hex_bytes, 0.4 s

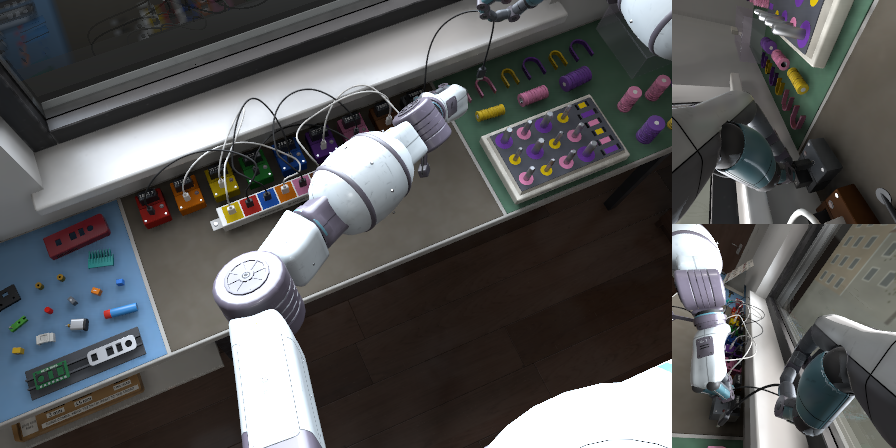R 296 1026 832, -34 94 -2, -94 -34 -6, 0, tips 24 50 134, 28 65 136, 9 56 79. L 188 1218 770, -33 71 62, -91 -7 -41, 0, tips 21 -46 155, 25 -65 155, 9 -55 82. Base. Camera 1299, 0 93 37, 100 0 0

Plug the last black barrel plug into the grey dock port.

800800800800800800FFF80080080080080080080080080085A81C86A800800800FFF80A7EA80080A8187FC8008007F2800800800
